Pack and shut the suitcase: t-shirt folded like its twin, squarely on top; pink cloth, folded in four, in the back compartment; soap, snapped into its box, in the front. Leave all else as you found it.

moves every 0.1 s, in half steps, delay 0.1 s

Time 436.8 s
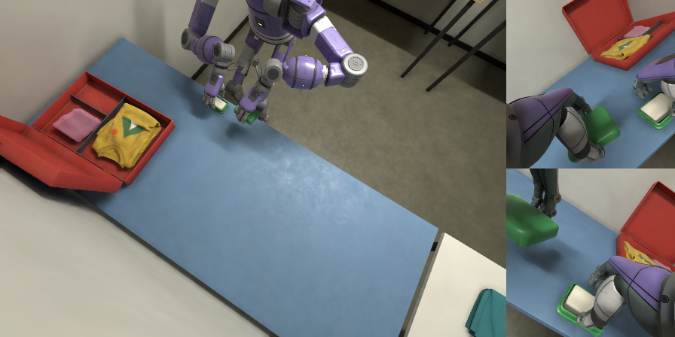C570 R478763423506600496446500416056t515511625i521582625m504582625r487582621e446752497 L510745400495600505567500574061t515490624i521415626m504415625r487415622e605694416

R500470500e480476479
Re487484487
hold
R500500500
hold
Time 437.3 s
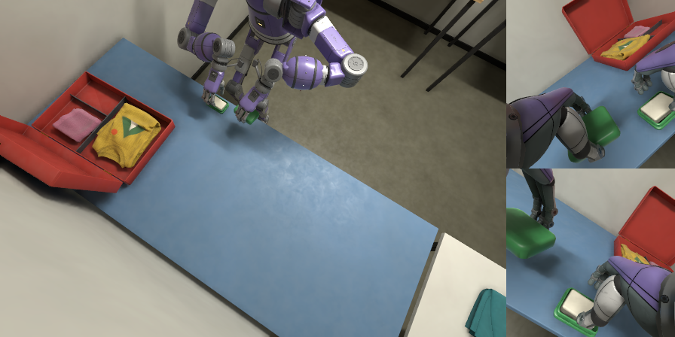C570 R478758423506600496446500416056t515511625i521582625m504582625r487582621e443748493 L510745400495600505567500574061t515490624i521415626m504415625r487415622e605694416

hold
R495498503t500498500i500502500m500502501r500502500 L497500502
R489496509t500492500i500508500m500508501r500508500 L491502505500498500500
R482496513501500502500t500487500i500513500m500513500r500513500 L486506511500496500500
R475494517t500488500i500512500m500512500r500512500 L480508514500494500500
R470492520502498503500 L475510517500492500500
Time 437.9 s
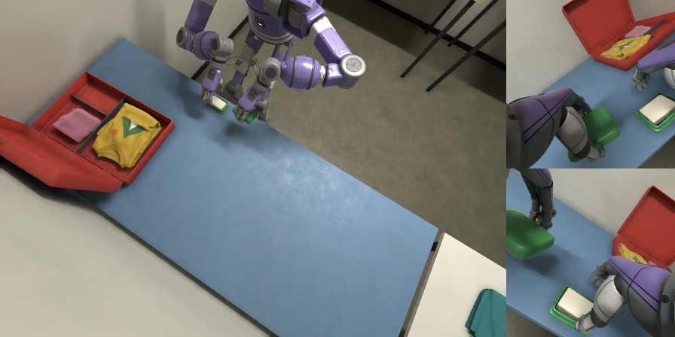C570 R475757425505600496446500416075t515502625i521592626m504592626r487592622e442748494 L508746401495600505565500576061t515490624i521415626m504415625r487415622e603694415

R464490526504498502500 L470510520498492501500
R460490526505500504500 L468512524498492501500
R458490528503500505500 L468514524500492500500
R458492528 L468514524500492500500
R457494529502500503500 L467512522500492500500
